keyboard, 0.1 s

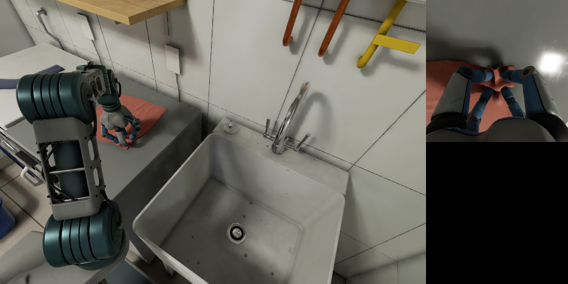R -319 640 570, 0 100 1, -94 0 -33, 35, tips 0 -27 157, 27 0 157, 0 27 157, -26 0 158. Camera 959, 4 75 66, 100 -6 0

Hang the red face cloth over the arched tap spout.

> x7 thumb 0 1 0 index -1 0 0 middle 0 -1 0 ring 1 0 0
